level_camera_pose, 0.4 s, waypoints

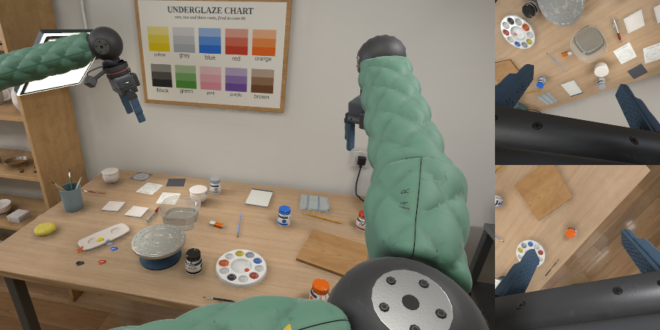R 293 255 666, 19 96 18, 68 0 -73, 110. L -342 258 958, 22 97 15, -57 0 82, 110. Base. Camera 1501, 1 40 91, 100 -2 0
R573564416519596518568500427110 L415564489522597515443500582110 B500500500

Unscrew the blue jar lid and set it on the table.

R574564417 L415565490 B551410498
